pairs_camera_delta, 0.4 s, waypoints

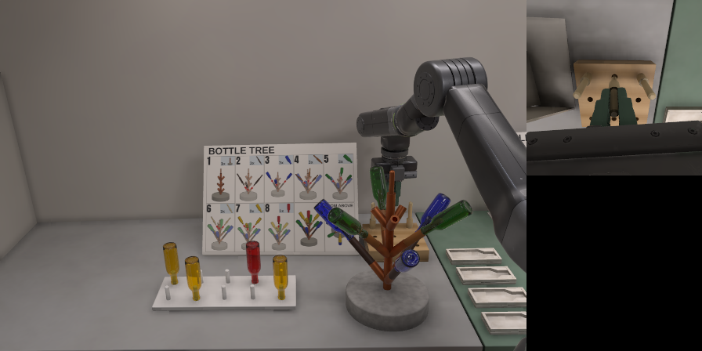R 348 69 1384, 5 93 37, 100 -6 2, 9. Base. Camera 712, -5 -93 -37

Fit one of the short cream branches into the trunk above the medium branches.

position x=+0 y=-37 z=-143 rotation rx=-11.0 ry=-5.5 rz=+16.7 grip=-9 | base forward=+0 left=+0 turn_left=+0.0
